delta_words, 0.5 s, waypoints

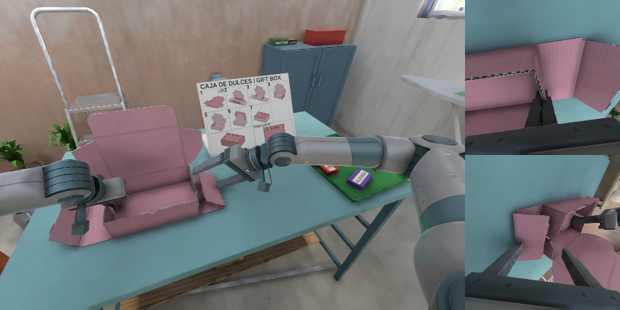R -78 448 467, -79 58 21, -61 -77 -20, 97. L -364 496 404, -17 85 49, -94 0 -33, 2. Base. Head -21 37. Camera 1315, 0 61 80, 100 0 0

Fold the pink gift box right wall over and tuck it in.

R left 37 up 44 near 13 tipnear 5 tipleft 15 close 2 L right 2 down 10 tipaway 0 close 2 B500500500
